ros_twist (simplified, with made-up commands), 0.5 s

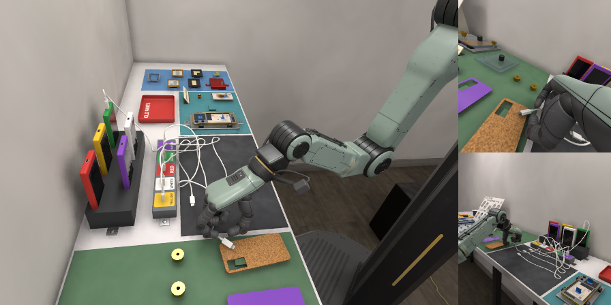R 301 534 16, -11 26 -96, 63 77 13, 8, tips 22 37 129, 24 76 131, 8 53 89, -13 48 80. Base. Camera 107 832 532, 44 -66 -61, -79 -61 9

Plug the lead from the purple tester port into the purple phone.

twist: {linear: {x: -0.003, y: 0.001, z: -0.004}, angular: {x: 0.04, y: 0.18, z: 0.27}}
gripper: {position: 0.008}
thumb: {thumb_x: 0.000, thumb_y: 0.000, thumb_z: 0.000}
index: {index_x: 0.000, index_y: 0.000, index_z: 0.000}
middle: {middle_x: 0.000, middle_y: 0.000, middle_z: 0.000}
ring: {ring_x: 0.000, ring_y: 0.000, ring_z: 0.000}
cmd_vel: {linear: {x: 0.000, y: 0.000}, angular: {z: 0.000}}
